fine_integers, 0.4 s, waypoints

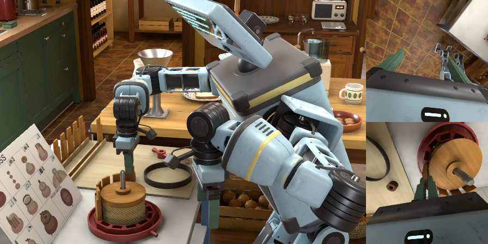R 437 -147 151, -1 1 -100, 34 94 0, 7. L 306 411 310, 0 0 -100, 0 -100 0, 110. Base. Camera 546 1473 944, -16 -92 -37, -98 17 0
43704,-14653,15052,-5447,-30849,-71,675,30609,41076,31033,31406,0,-46,11000,0,0,0

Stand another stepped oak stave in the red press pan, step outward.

43754,-14641,12543,-5460,-30856,-69,0,30602,41106,31049,31406,-1,-47,11000,7,5,-3
